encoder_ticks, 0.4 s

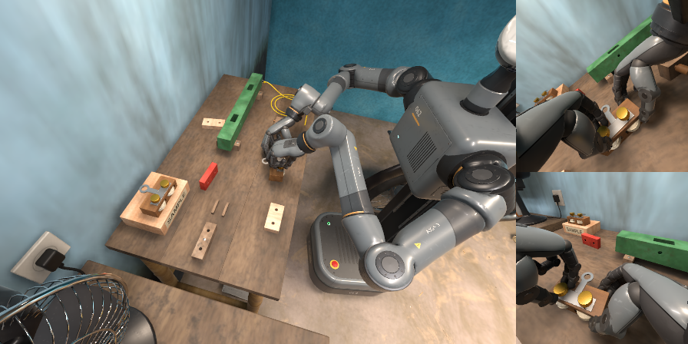R joints 35 60 -43 128 52 -59 81, 529 -56 29, -13 56 -82, 99 2 -15, 43, tips 16 17 123, 26 76 125, 6 76 124, -14 43 56. L joints 56 47 -57 127 39 -89 72, 520 18 57, 0 -1 -100, -98 18 0, 18, tips 16 -29 124, 25 -64 124, 6 -64 125, -13 -41 66. Torso joints 552. Base. Camera 608 555 674, -1 -62 -78, -100 -6 6
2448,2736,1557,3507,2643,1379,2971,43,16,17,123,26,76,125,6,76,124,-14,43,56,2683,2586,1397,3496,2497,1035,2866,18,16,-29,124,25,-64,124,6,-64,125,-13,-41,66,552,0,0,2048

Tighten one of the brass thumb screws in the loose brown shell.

2448,2737,1558,3506,2646,1379,2970,28,18,40,119,26,66,123,5,63,121,-13,43,56,2676,2677,1475,3440,2856,1307,2218,1,18,-46,119,25,-58,122,6,-58,122,-13,-41,63,552,0,0,2048
